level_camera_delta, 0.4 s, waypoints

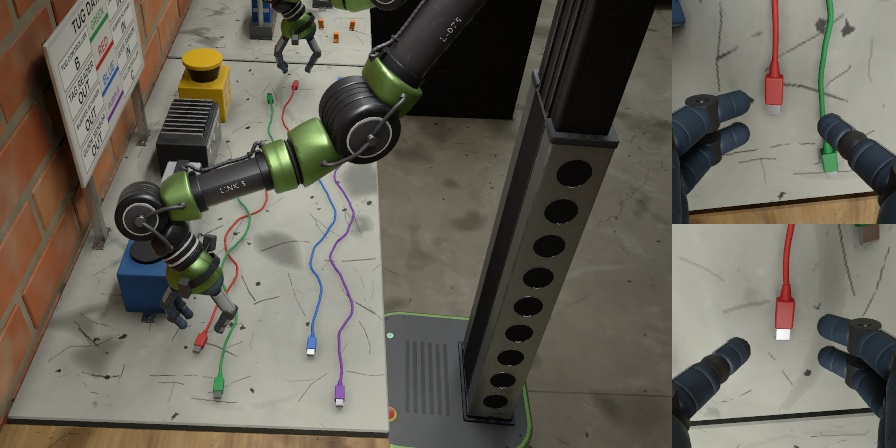R -74 862 1606, -5 100 2, -100 -5 -2, 44, tips 0 -31 146, 12 30 147, -12 30 147. L -192 858 714, 0 100 0, 96 0 -27, 44, tips 0 31 146, 12 -30 146, -12 -30 146. Base. Camera 925, 3 66 75, 100 -4 0

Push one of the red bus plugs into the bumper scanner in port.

R499513500500500500501t500500500i500500500m500500500 L499513500500500500499t500500499i500500500m500500500
